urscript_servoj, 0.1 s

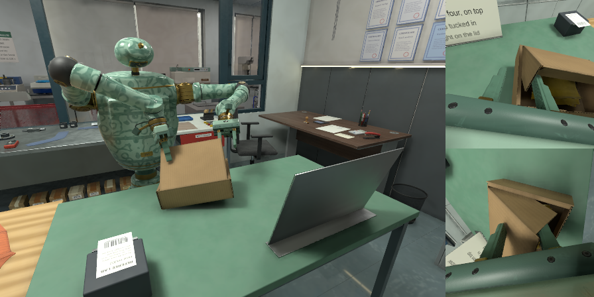R joints 123 5 -116 107 -122 71 -1, 480 35 146, 46 10 -88, -89 6 -46, 48. L joints 114 75 -117 128 49 -38 60, 534 262 186, 78 -34 -52, -46 -88 -12, 45. Torso joints 308. Base. Camera 1273 -129 475, -84 42 -34, 45 90 1
servoj([2.1514, 0.0852, -2.0320, 1.8588, -2.1258, 1.2330, -0.0090]) # right
rq_move(143) # right
servoj([1.9919, 1.3151, -2.0359, 2.2272, 0.8467, -0.6667, 1.0437]) # left
rq_move(150) # left
set_torso([0.308])
set_base([0.000, 0.000, 0.0000])

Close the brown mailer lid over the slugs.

servoj([2.1466, 0.0383, -2.0752, 1.8694, -2.1711, 1.2622, 0.0367]) # right
rq_move(158) # right
servoj([2.0658, 1.3135, -2.0512, 2.1758, 1.0395, -0.6630, 0.8766]) # left
rq_move(176) # left
set_base([0.000, 0.000, 0.0003])
